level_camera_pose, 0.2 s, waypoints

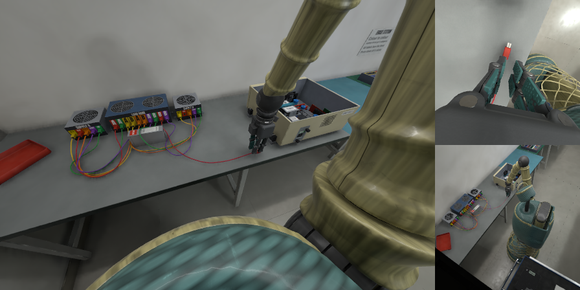R 170 469 434, -1 100 -1, 31 -1 -95, 18. Base. Head -27 46. Camera 526, 0 72 69, 100 0 0
R542617358499600499531499405018 B500500500 E500500

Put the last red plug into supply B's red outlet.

R542618359499600499530499405029 E501500
